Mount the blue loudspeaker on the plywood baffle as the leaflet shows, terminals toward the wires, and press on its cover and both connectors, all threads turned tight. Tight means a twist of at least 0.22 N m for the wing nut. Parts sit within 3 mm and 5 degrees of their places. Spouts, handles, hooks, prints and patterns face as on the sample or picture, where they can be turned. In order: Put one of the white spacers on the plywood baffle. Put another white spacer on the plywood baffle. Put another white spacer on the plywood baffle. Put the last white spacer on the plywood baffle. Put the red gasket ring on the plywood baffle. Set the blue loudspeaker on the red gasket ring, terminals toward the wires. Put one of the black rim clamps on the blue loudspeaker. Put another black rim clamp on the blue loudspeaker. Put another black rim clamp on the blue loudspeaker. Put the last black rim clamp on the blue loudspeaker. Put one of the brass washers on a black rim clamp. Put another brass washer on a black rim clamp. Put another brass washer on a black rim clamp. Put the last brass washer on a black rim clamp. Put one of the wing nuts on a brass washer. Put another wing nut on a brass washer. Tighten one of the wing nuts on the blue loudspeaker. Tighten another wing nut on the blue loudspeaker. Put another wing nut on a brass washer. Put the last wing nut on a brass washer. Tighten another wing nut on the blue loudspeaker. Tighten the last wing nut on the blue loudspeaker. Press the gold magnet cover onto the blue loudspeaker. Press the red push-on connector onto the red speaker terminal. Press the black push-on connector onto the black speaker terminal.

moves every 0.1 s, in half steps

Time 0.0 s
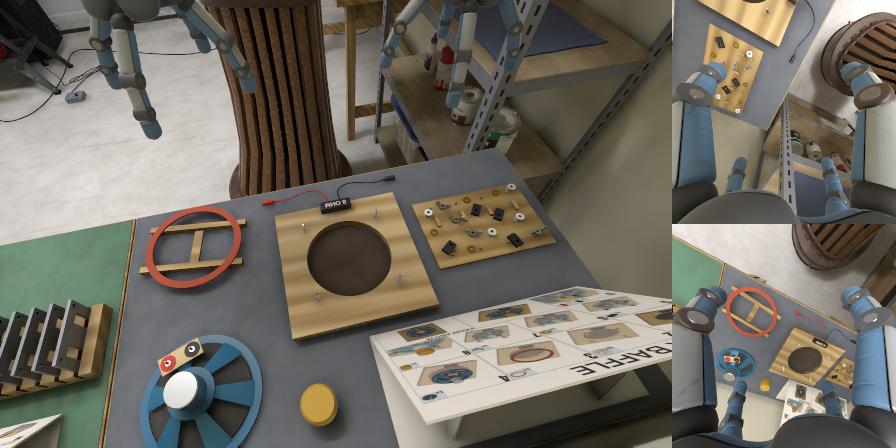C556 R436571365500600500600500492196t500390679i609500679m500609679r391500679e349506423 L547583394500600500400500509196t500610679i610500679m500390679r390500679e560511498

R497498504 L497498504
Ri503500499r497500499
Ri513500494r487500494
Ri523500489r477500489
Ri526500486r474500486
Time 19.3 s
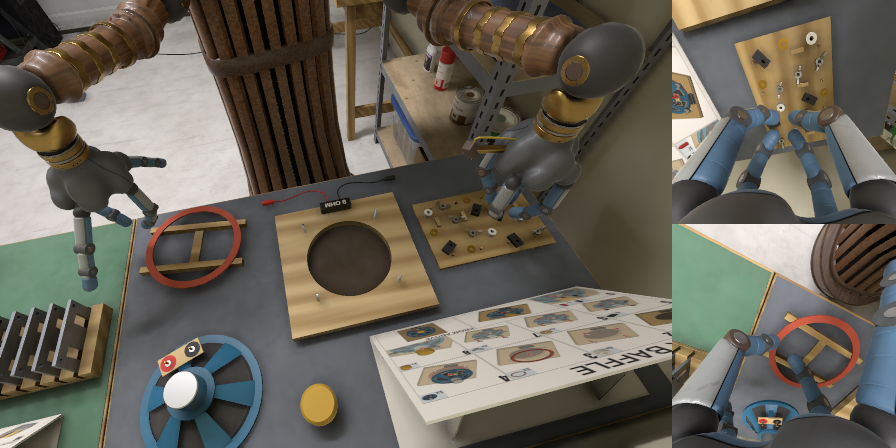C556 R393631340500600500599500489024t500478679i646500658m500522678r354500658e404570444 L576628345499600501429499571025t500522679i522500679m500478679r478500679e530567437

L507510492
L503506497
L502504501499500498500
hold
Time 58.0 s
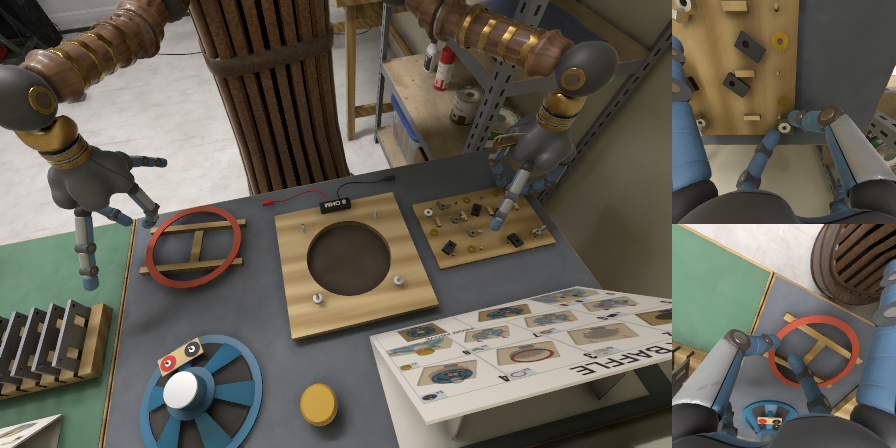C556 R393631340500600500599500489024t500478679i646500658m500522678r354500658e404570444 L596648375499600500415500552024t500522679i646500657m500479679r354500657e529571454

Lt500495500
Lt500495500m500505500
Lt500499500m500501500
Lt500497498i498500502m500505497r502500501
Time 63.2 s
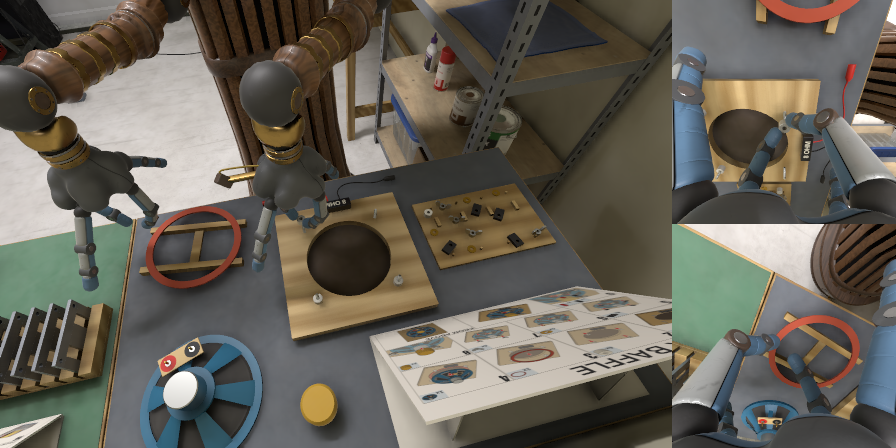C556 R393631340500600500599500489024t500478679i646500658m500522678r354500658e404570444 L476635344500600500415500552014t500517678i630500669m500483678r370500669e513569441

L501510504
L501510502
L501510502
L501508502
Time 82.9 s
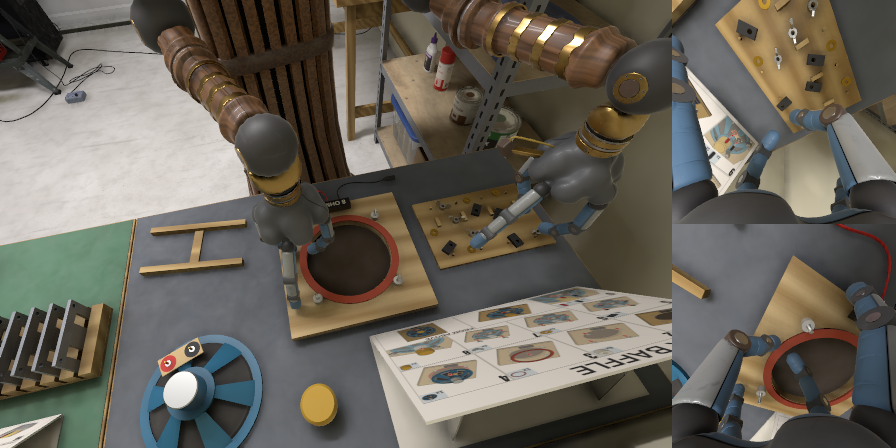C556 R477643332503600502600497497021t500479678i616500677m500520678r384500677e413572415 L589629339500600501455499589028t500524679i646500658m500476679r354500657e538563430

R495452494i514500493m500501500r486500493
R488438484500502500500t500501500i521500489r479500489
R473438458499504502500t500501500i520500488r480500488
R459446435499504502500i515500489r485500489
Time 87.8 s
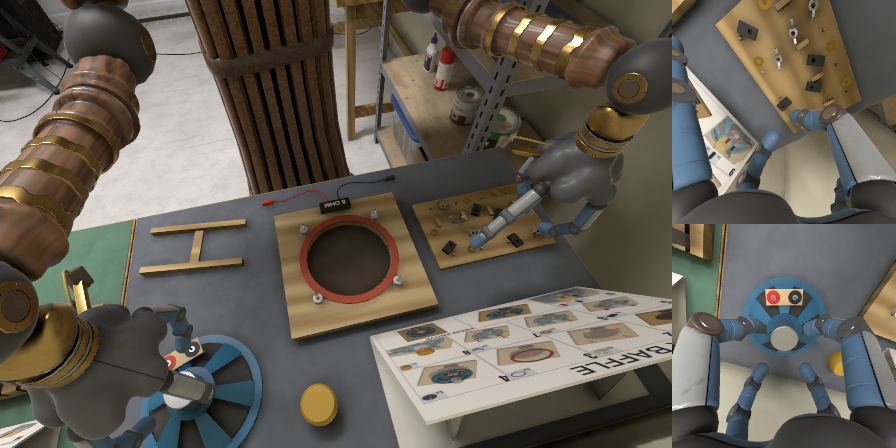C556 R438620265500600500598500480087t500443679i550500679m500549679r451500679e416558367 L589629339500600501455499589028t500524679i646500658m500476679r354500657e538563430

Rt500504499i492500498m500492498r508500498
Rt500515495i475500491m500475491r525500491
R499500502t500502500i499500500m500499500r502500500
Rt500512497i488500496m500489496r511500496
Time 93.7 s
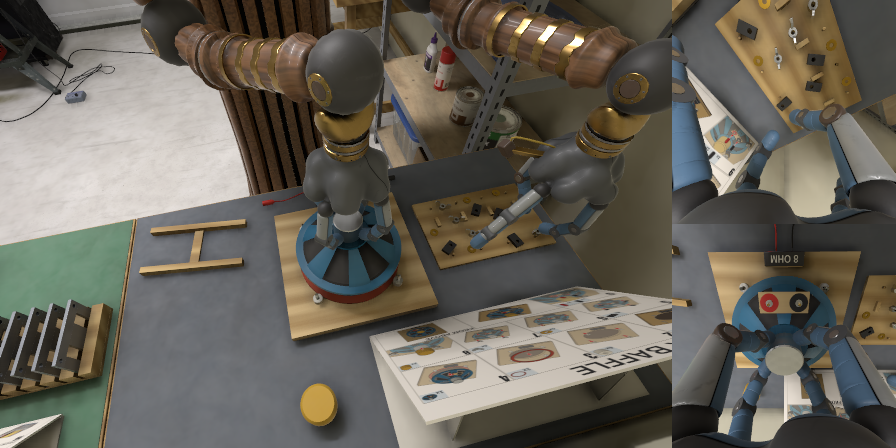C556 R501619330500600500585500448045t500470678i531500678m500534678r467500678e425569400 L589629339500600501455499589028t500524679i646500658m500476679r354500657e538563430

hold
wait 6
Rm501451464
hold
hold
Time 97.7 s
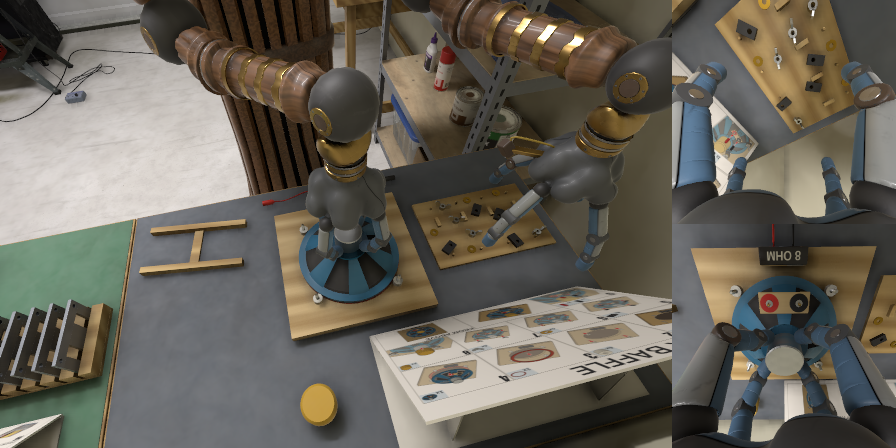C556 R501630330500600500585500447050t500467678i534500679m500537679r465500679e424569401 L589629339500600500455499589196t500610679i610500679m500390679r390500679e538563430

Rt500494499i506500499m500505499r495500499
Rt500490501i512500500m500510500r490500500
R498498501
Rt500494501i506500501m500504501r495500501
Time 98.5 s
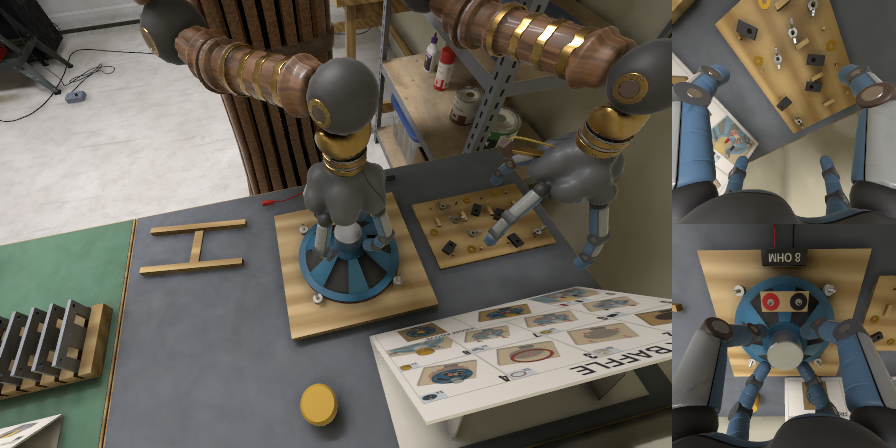C556 R500625330500600500585500447069t500456679i544500679m500544679r456500679e424569401 L589629339500600501455499589191t500605679i605500679m500395679r395500679e538563430

R466418509500516500500t500512500i488500500m500488500r513500500 L497500503t500497500i495500500m500504500r504500500
R428434516498534499500t500512500i488500500m500487500r513500500 L497500503498502499500t500497500i495500500m500504500r504500500
R391460521497550497500t500512500i488500500m500487500r513500500 Li495500500m500504500r503500500
R372474524497560495500t500512500i487500500m500487500r513500500 Lt500497500i495500500m500503500r503500500
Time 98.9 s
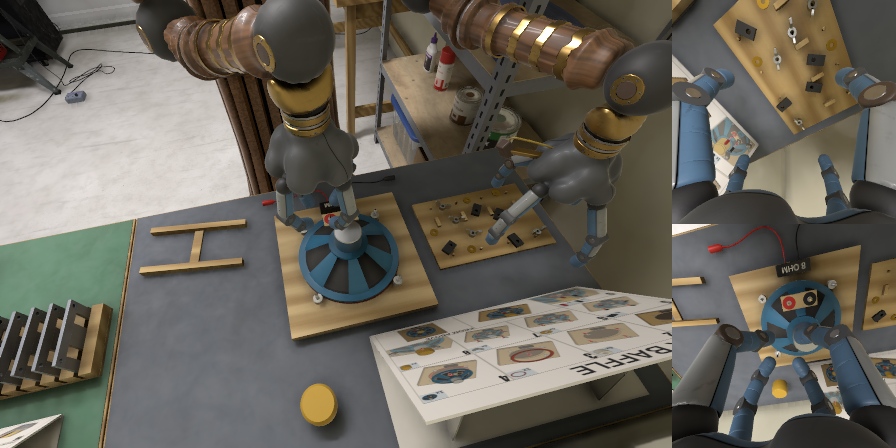C556 R486611333502600498570497428041t500471679i532500679m500531679r470500680e417571409 L589630340500600500456500590182t500601679i598500679m500400679r400500679e538563431

R367482526497562497500t500511500i487500500m500487500r512500500 Lt500497500i496500500m500503500r503500500
R369492525499562498500t500505500i494500499m500493499r507500499 L498500501t500497500i496500500m500503500r503500500
R369500525500562500500i497500499m500497499r503500499 Lt500497500i496500500m500503500r503500500
R369508525503562503500t500506497i491500495m500491495r509500495 Lt500497500i495500500m500503499r503500499
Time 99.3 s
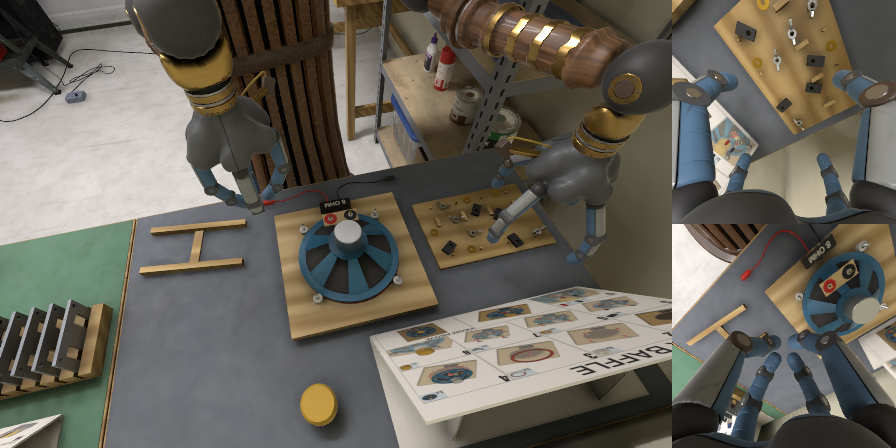C556 R457608338504600495529494405020t500480679i521500679m500520679r481500679e405572428 L589630340500600500456500590174t500597679i593500679m500404680r404500680e538563430

R372516524507562504500t500501500i498500500m500498500r501500500 L499500502t500496500i495500500m500503499r503500499
R373526524507560504500t500503498i496500498m500496498r505500498 Lt500497500i495500500m500503500r503500500
R382538525507556504500t500507496i490500495m500490494r511500494 Lt500497500i495500500m500505500r505500500
R411558519505542504500t500499501i501500501m500502501r498500501 Lt500497500i495500500m500505500r505500500
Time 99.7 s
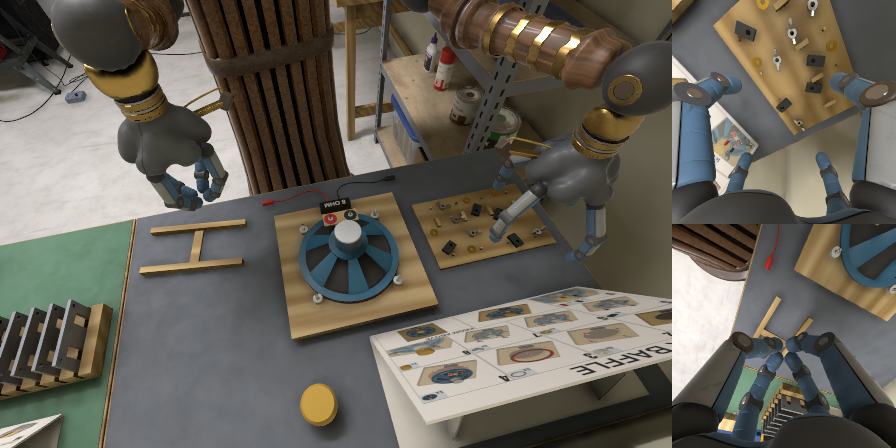C556 R430614343501600499484500401009t500485676i515500676m500514676r487500676e401570441 L589630340500600500456500590165t500593679i587500679m500408679r408500679e538563430

R445574510501526502500i504500503 L499500502t500497500i495500500m500505500r504500500
R471566506499512502500 Lt500497500i495500500m500505500r505500500
R491546503t500498501 Lt500496500i495500500m500505500r505500500
R499524502 L499500502t500496500i495500500m500505500r505500500
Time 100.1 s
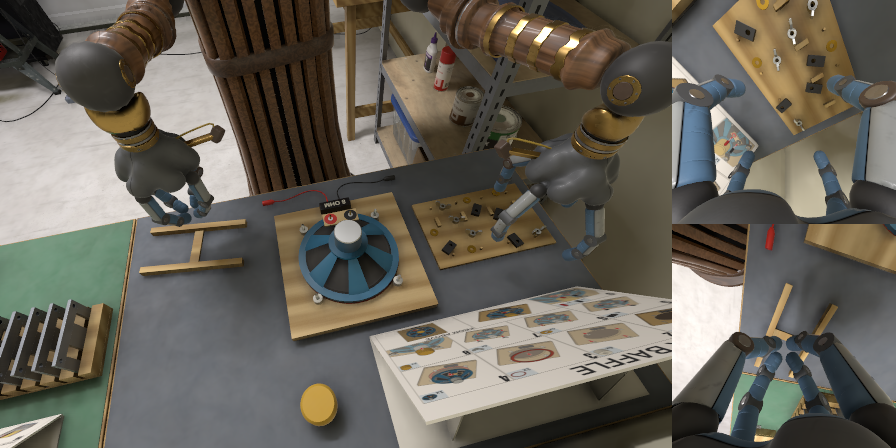C556 R422628344500600501472501404016t500482679i518500678m500518678r483500678e400569446 L589631340500600500456500590155t500589679i582500679m500414679r414500679e538563430

R501506502498500499500 Lt500496500i495500500m500505500r505500500
Lt500496500i495500500m500505500r505500500
Lt500496500i495500500m500505500r505500500
Lt500496500i495500500m500505500r505500500
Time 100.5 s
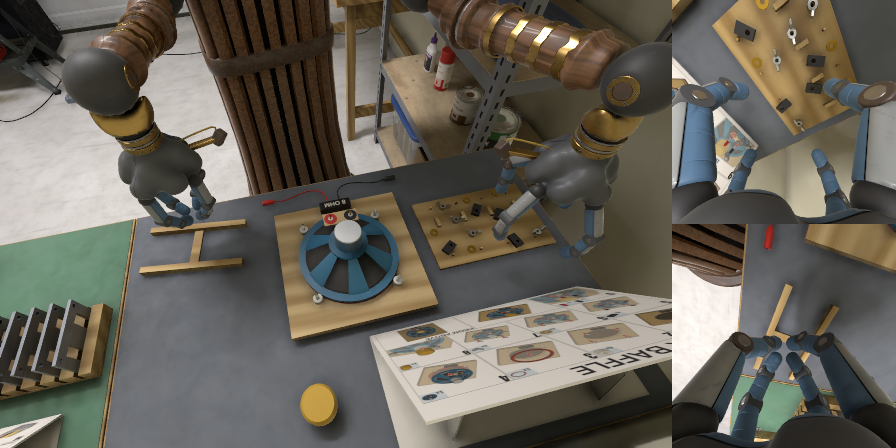C556 R422629345500600500472500404017t500482679i518500679m500518678r482500679e400569446 L589631340500600500456500590144t500584679i576500679m500420679r420500679e538563431

Lt500496500i495500500m500505500r505500500
L499500502t500496500i495500500m500505500r505500500
Lt500496500i495500500m500505500r505500500
Lt500496500i495500500m500505500r505500500
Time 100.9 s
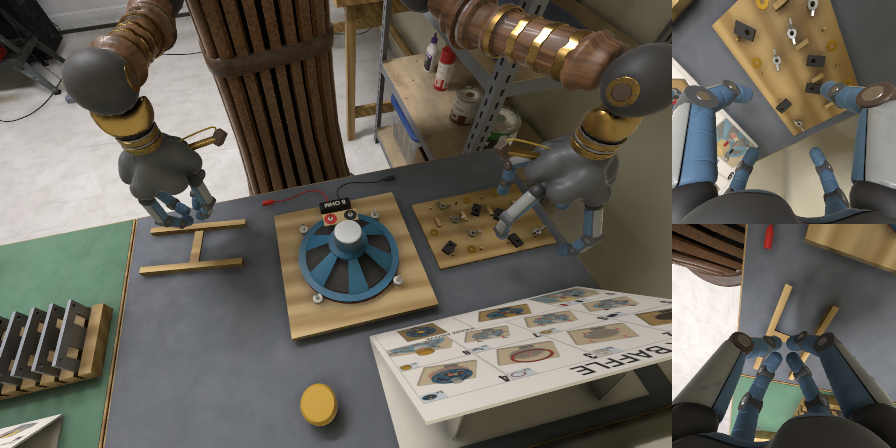C556 R422629345500600500472500404017t500482679i518500679m500518678r482500679e400569446 L589631340500600500456500590133t500579679i570500679m500426679r425500679e538563431

Lt500496500i495500500m500505500r505500500
Lt500496500i495500500m500505500r505500500
Lt500495500i495500500m500505500r505500500
Lt500495500i495500500m500505500r505500500
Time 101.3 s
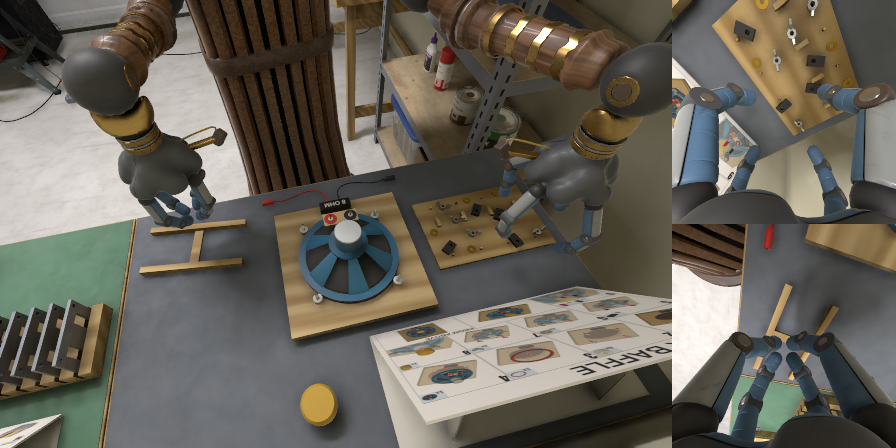C556 R422629345500600500472500404017t500482679i518500679m500518678r482500679e400569446 L589631340500600500456500590123t500574679i564500679m500431679r431500679e538563431

Lt500495500i495500500m500505500r505500500
Lt500495500i495500500m500505500r505500500
Lt500495500i495500500m500505500r505500500
Lt500495500i495500500m500505500r505500500
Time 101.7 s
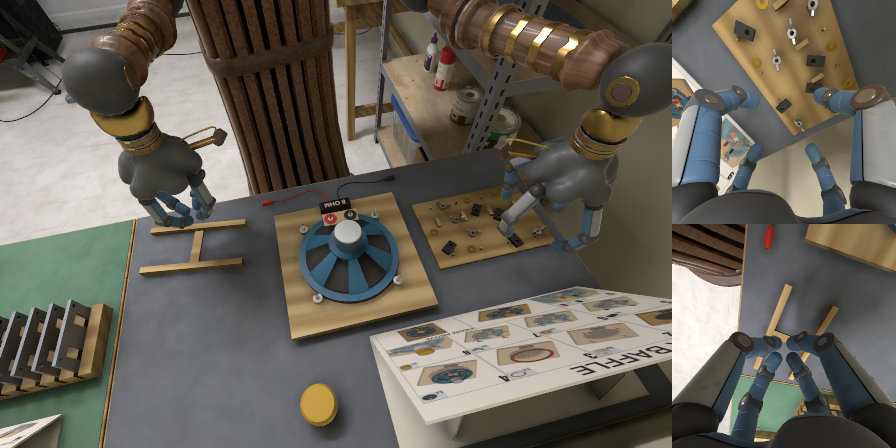C556 R422629345500600500472500404017t500482679i518500679m500518678r482500679e400569446 L589631340500600500456500590111t500567679i559500679m500437679r437500679e538563431

Lt500495500i495500500m500505500r505500500
Lt500495500i495500500m500505500r505500500
Lt500495500i495500500m500505500r505500500
Lt500495500i495500500m500505500r505500500
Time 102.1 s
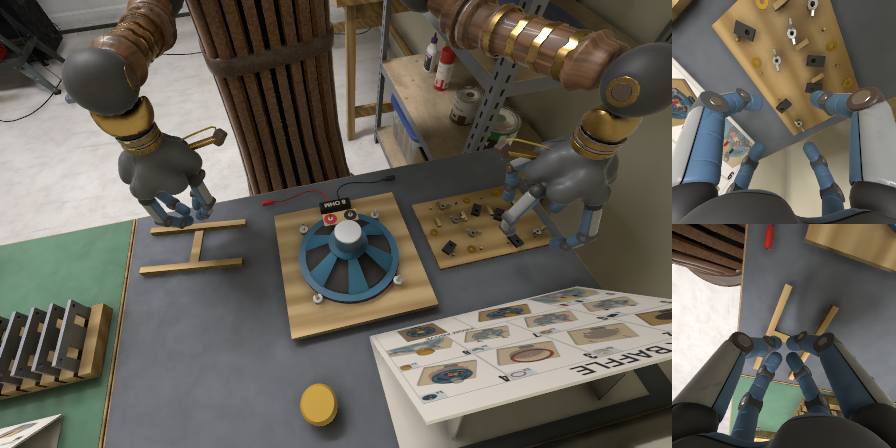C556 R422629345500600500472500404017t500482679i518500679m500518678r482500679e400569446 L589631340500600500456500590099t500561679i553500679m500443679r442500679e538563431

Lt500494500i495500500m500505500r505500500
Lt500494500i495500500m500505500r505500500
Lt500494500i495500500m500505500r505500500
Lt500494500i495500500m500505500r505500500
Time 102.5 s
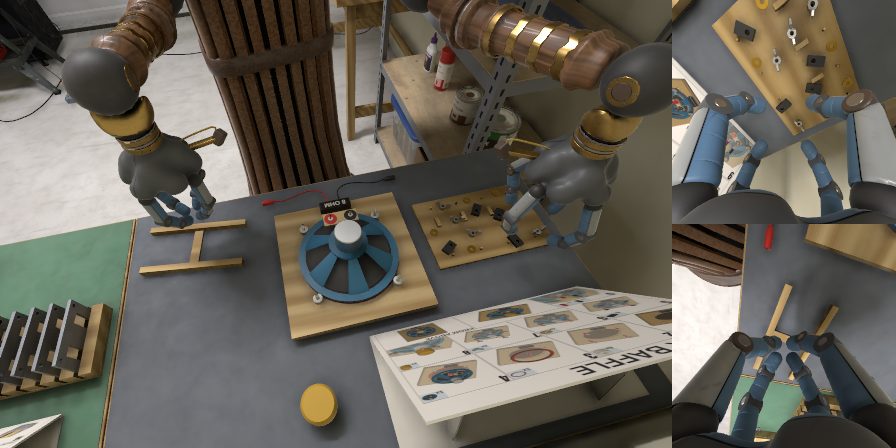C556 R422629345500600500472500404017t500482679i518500679m500518678r482500679e400569446 L589631340500600500456500590086t500554679i547500679m500449679r448500679e538563431

Lt500494500i495500500m500505500r505500500
Lt500494500i495500500m500505500r505500500
Lt500494500i495500500m500505500r505500500
Lt500494500i495500500m500505500r505500500
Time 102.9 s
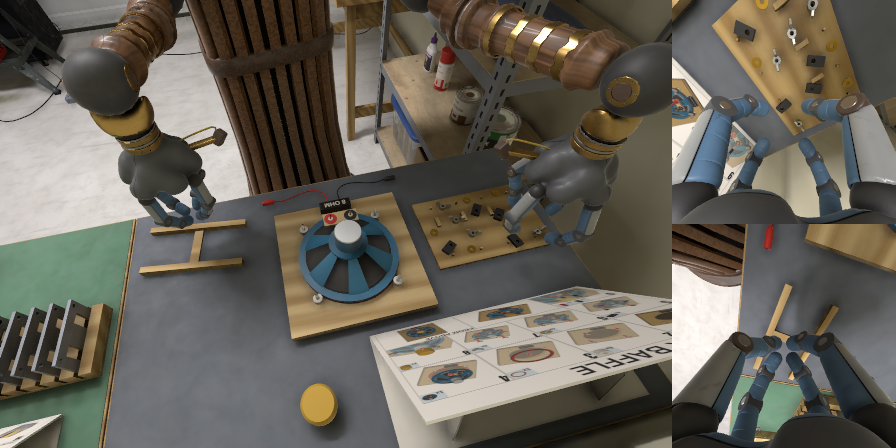C556 R422629345500600500472500404017t500482679i518500679m500518678r482500679e400569446 L589631340500600500456500590072t500546679i541500679m500454679r454500679e538563431

Lt500494500i495500500m500505500r505500500
Lt500494500i495500500m500505500r505500500
Lt500494500i495500500m500505500r505500500
Lt500494500i495500500m500505500r505500500
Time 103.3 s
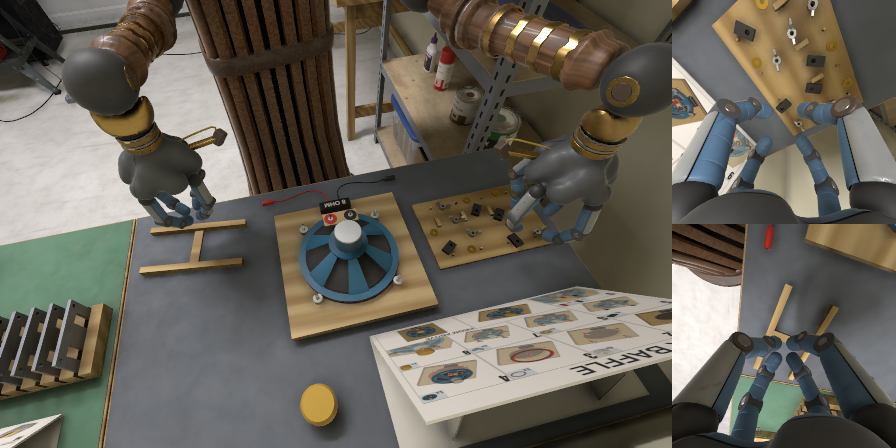C556 R422629345500600500472500404017t500482679i518500679m500518678r482500679e400569446 L589631340500600500456500590059t500538679i536500679m500460679r460500679e538563431

Lt500494500i495500500m500505500r505500500
Lt500494500i495500500m500505500r505500500
Lt500494500i495500500m500505500r505500500
Lt500494500i495500500m500505500r505500500
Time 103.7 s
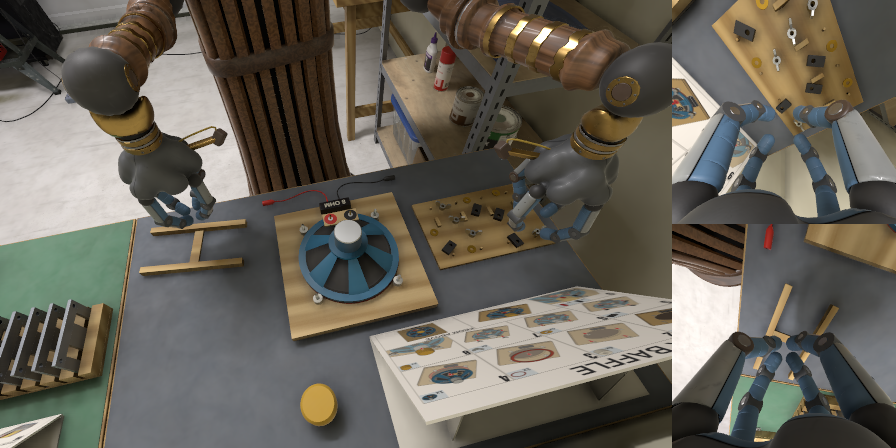C556 R422629345500600500472500404017t500482679i518500679m500518678r482500679e400569446 L589631340500600500456500590045t500531679i530500679m500466679r465500679e538563431

Lt500494500i494500500m500505500r505500500
Lt500494500i494500500m500505500r505500500
Lt500494500i494500500m500505500r505500500
Lt500494500i494500500m500505500r505500500
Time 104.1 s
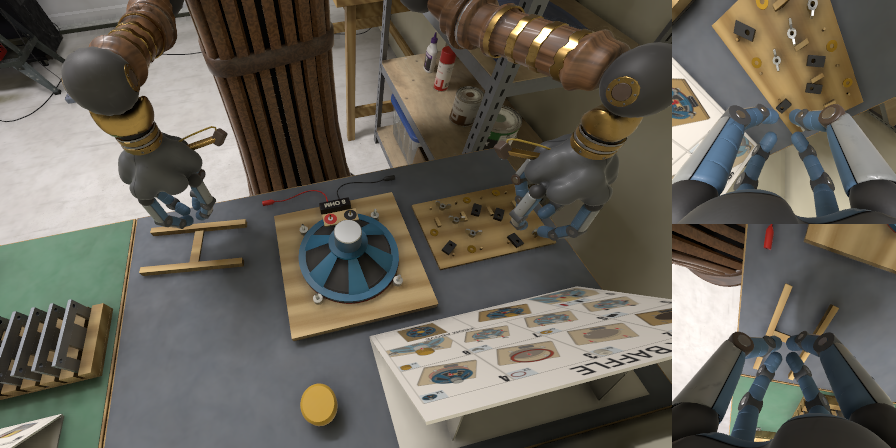C556 R422629345500600500472500404017t500482679i518500679m500518678r482500679e400569446 L589631340500600500456500590032t500523679i523500679m500472679r471500679e538563431

Lt500494500i494500500m500506500r506500500
Lt500494500i494500500m500506500r506500500
Lt500494500i494500500m500506500r506500500
Lt500494499i493500499m500506499r506500499
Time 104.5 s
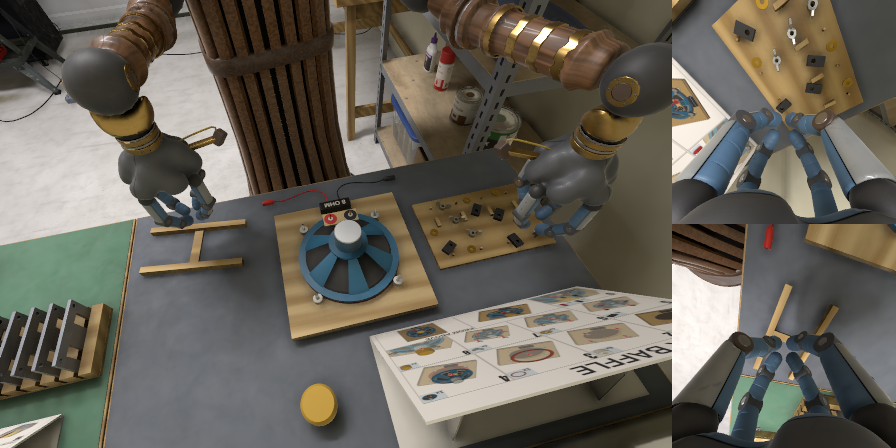C556 R422629345500600500472500404017t500482679i518500679m500518678r482500679e400569446 L589631340500600500456500590018t500516679i517500680m500478679r478500679e538563431

Lt500494499i493500499m500506499r506500499
Lt500495500i494500500m500506500r506500500
Lt500495500i494500499m500505500
Lt500495500i494501499m500505500r505500500
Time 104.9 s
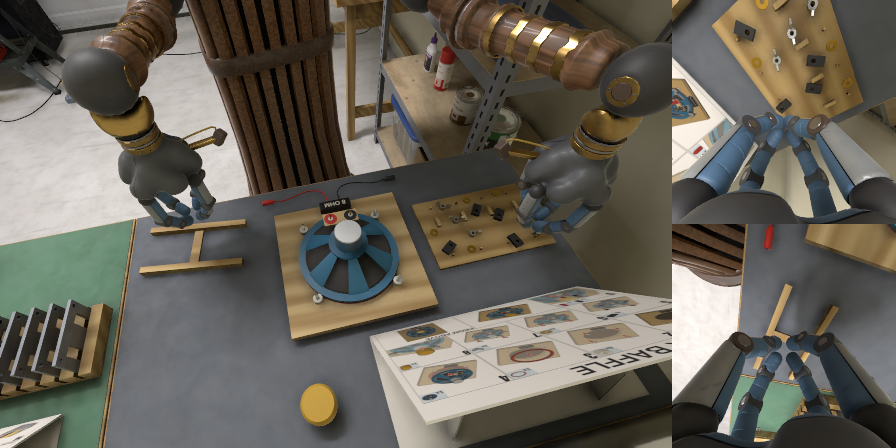C556 R422629345500600500472500404017t500482679i518500679m500518678r482500679e400569446 L589631340500600500456500590006t500510680i512499680m500485679r484500679e538563431

Lm500506499r506500499
Lm500506499r506500499
L498504501m501507499r507500499
L498518501m501507499r507500499
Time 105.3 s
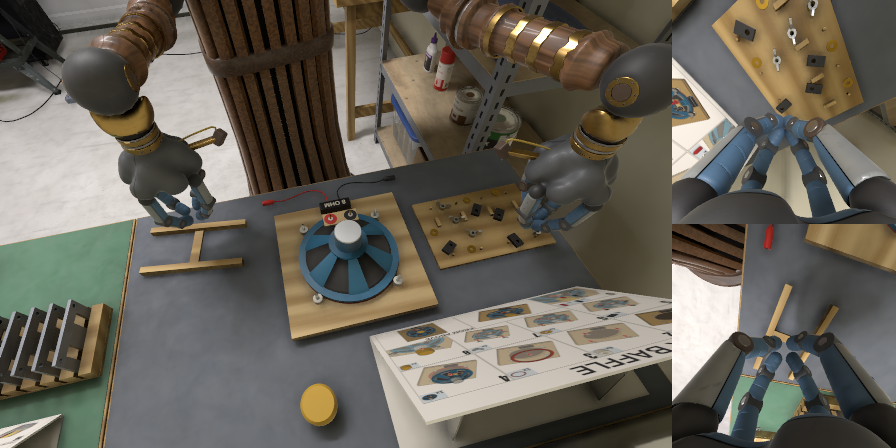C556 R422629345500600500472500404017t500482679i518500679m500518678r482500679e400569446 L589631340500600500456500590002t500510681i512499681m499488680r487500681e538563431

L498532501t500495497i492501496m501505497r505500497
L500542500t500494496i490501495m500506496r507500495
L500546500
L498540501t500494497m501507496r508500496
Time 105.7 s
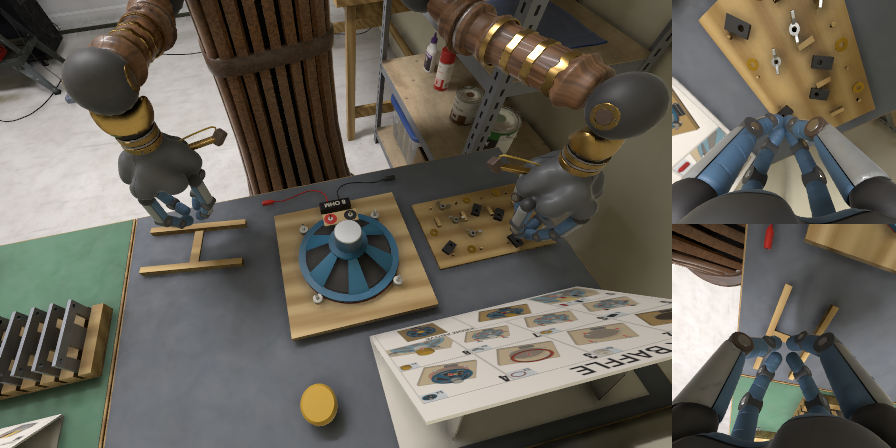C556 R422629345500600500472500404017t500482679i518500679m500518678r482500679e400569446 L589641339500600500456500590001t500509680i511499681m499489680r487500680e538563430

L497530503t500494497i491500495m501507496
L499524504
L499516502
L499506502500500500500
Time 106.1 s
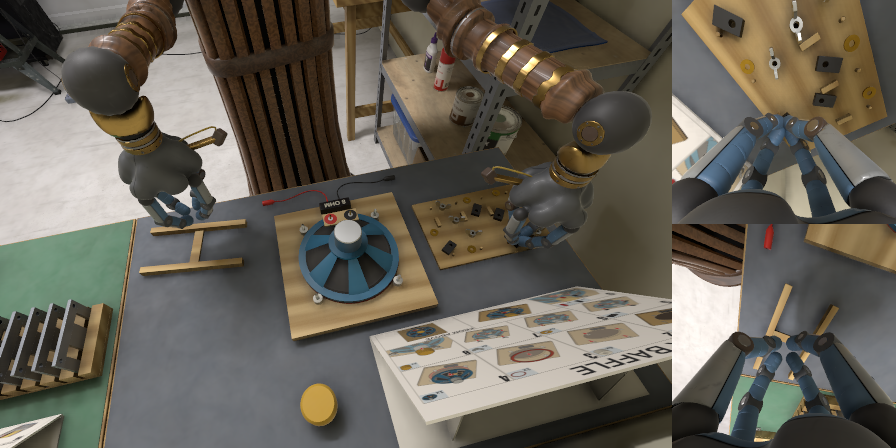C556 R422629345500600500472500404017t500482679i518500679m500518678r482500679e400569446 L589646339500600500456500590001t500509680i511499681m499489680r487500680e538563430

L496504507t500483489i474501483m501523485r524500485
L491504516t500470478i456501464m501541467r542500467
L489504522t500462469i446501448m501550452r551500451
L489502524t500463471i447501453m501548456r548500455
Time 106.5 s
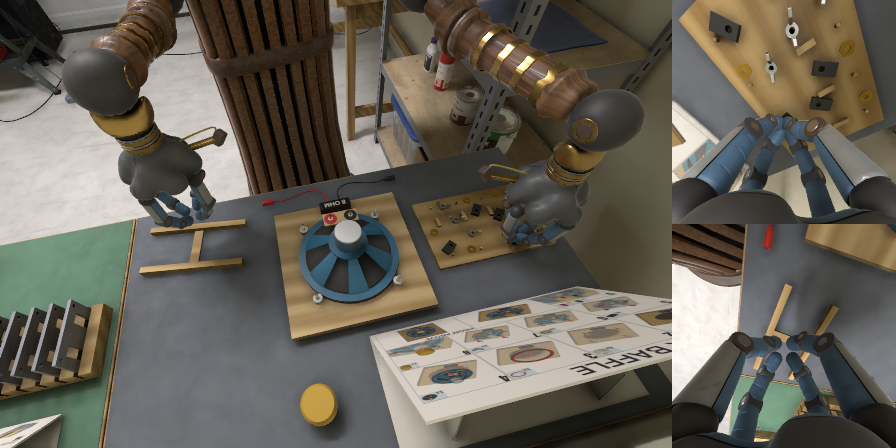C556 R422629344500600500472500404017t500482679i518500679m500518678r482500679e400569446 L588646342500600500456500590000t500507679i509498680m499491679r489499679e537564432

L489502522i446502452m501547455r548500454
Lt500463470i445502451m501548454r549501453
L498496506t500466474i449502456m501545459r546501458
L499482502t500484486i470503476m502526478r528501477
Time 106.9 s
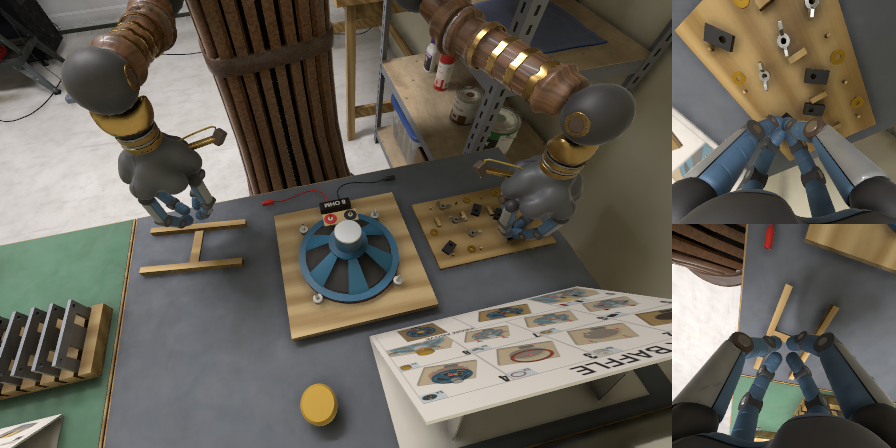C556 R422629345500600500472500404017t500482679i518500679m500518678r482500679e400569446 L586646344500600500456500590000t500506679i509497681m498490679r489499679e536565435

L499464502t500510499i502503494m502498495r500501495
L499448502t500516500i517502499m502486500r487500500
L499448502t500515501i514501499
L499462502
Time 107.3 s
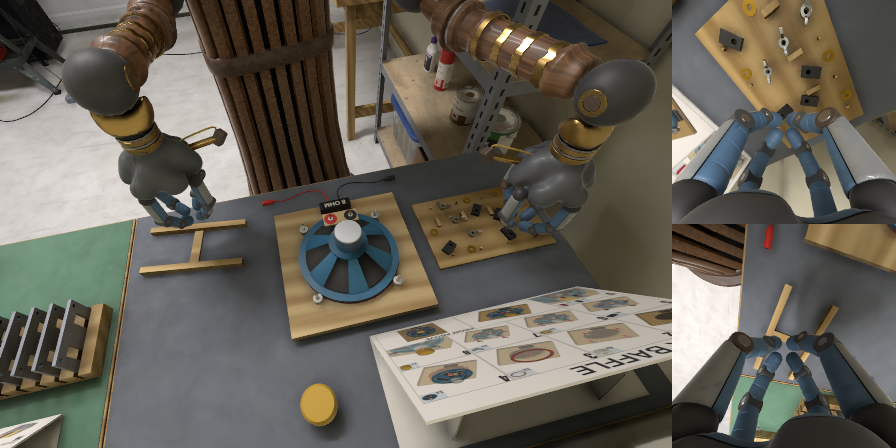C556 R422629345500600500472500404017t500482679i518500679m500518678r482500679e400569446 L587637344500600500456500590020t500520678i520500678m500481677r480500678e535565435

L498478501m500495502
L499486502r498500500
L499492502
hold
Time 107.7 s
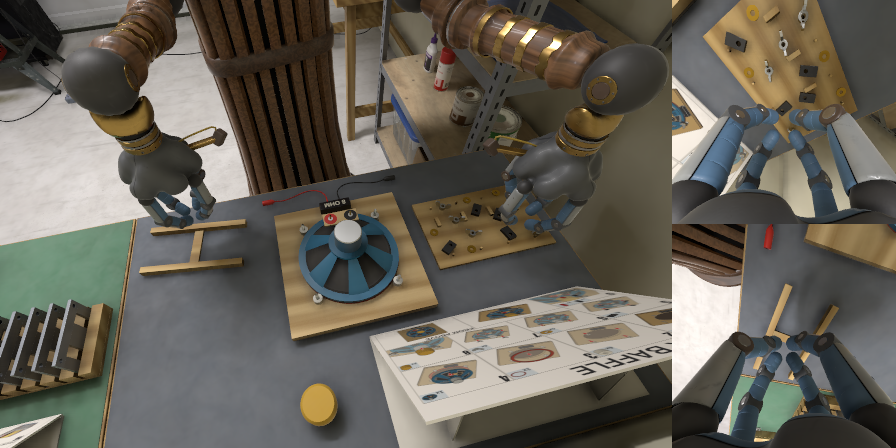C556 R422629344500600500472500404017t500482679i518500679m500518678r482500679e400569446 L586633344500600500456500590028t500524679i524500679m500476679r476500679e535565435

hold
L499498502
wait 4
L499512502
L500526500
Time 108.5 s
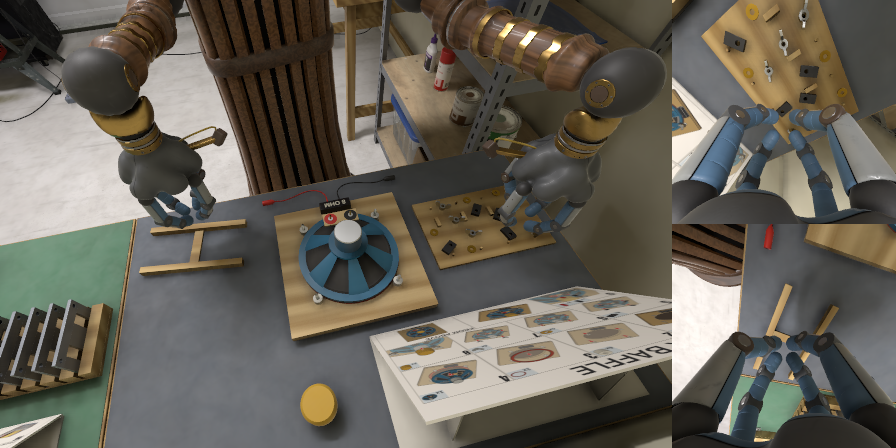C556 R422629345500600500472500404017t500482679i518500679m500518678r482500679e400569446 L586635344500600500456500590028t500524679i524500679m500476679r476500679e535565435

L500538500
L499540502500498500500
L499536502
L500530500
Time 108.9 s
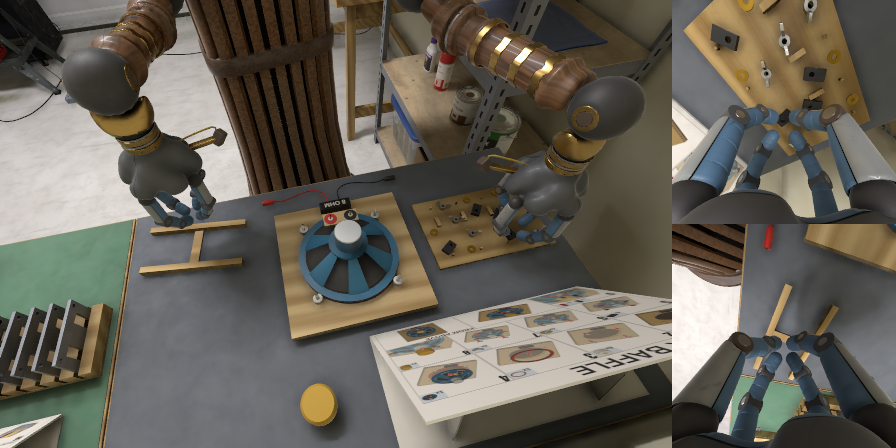C556 R422629345500600500472500404017t500482679i518500679m500518678r482500679e400569446 L587644344499600501455499589028t500524679i524500679m500476679r476500679e536565434

L499526502
L499522502
L499512502
hold
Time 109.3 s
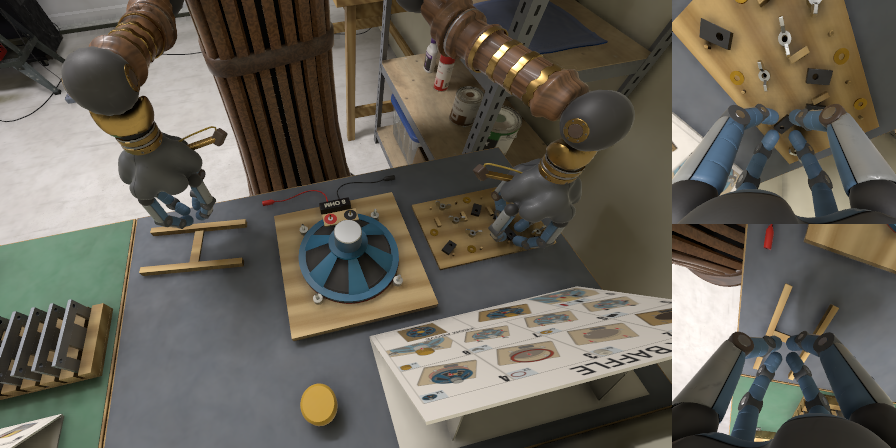C556 R422629345500600500472500404017t500482679i518500679m500518678r482500679e400569446 L587648344499600500455499589028t500524679i524500679m500476679r476500679e536565434

hold
Lt500495500i495500500m500505500r505500500
hold
Lt500497500i495500500m500503500r505500500
Lt500501499i495500500m500500499r505500500
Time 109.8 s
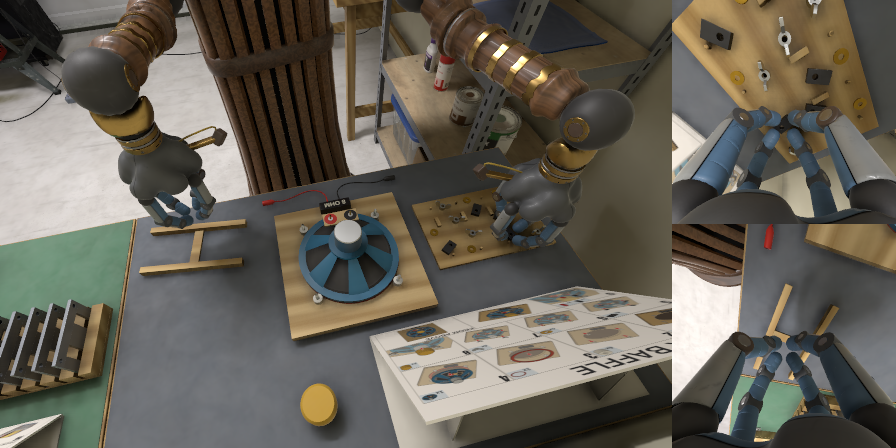C556 R422629345500600500472500404017t500482679i518500679m500518678r482500679e400569446 L587648344499600500455500589025t500522680i519500679m500477680r480500679e536565434

Li495500500r505500500
Li495500500r505500500
Li494500500r503500500
Lt500497498i495500497m500506497r505500497
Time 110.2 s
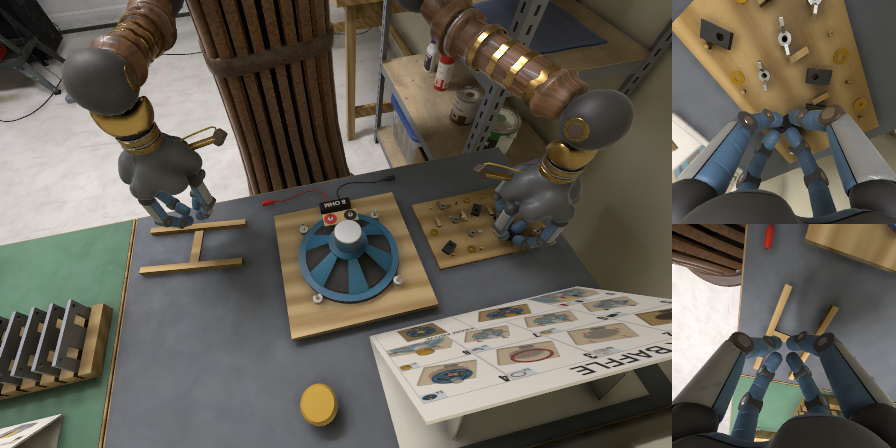C556 R422629345500600500472500404017t500482679i518500679m500518678r482500679e400569446 L587648344499600500455499589026t500523679i516500680m500477679r483500680e536565434

Lt500492496i489500493m500512494r511500493
Lt500495498i493500495m500508496r508500495
Li495500497m500504499
Li497500498m500503499r504500498
Lt500499500i495500497m500504498r505500497
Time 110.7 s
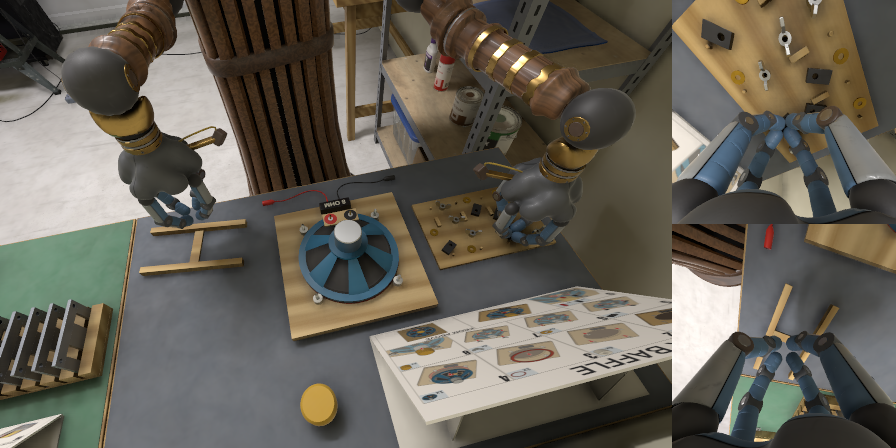C556 R422629345500600500472500404017t500482679i518500679m500518678r482500679e400569446 L587648344499600500455499589013t500517676i511500676m500484676r488500676e536565434

Lt500498499i494500496m500505497r506500496
Li493500496m500506497r508500496
Lt500497498i492500495m500507496r509500495
Lt500496498i491500494m500508495r510500494
Lt500495498i489500494m500510495r511500494
Lt500494497i488500493m500511494r512500493
L497492503
L499474504
L500454500
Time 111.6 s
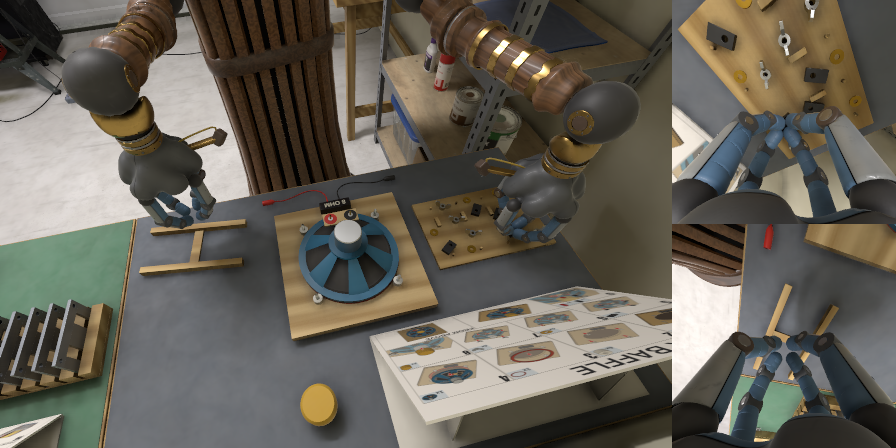C556 R422629344500600500472500404017t500482679i518500679m500518678r482500679e400569446 L587644344500600500455500589013t500517676i511500677m500485676r488500677e536565434

L499442502
L499438502
L499436502
L492438498500502500500
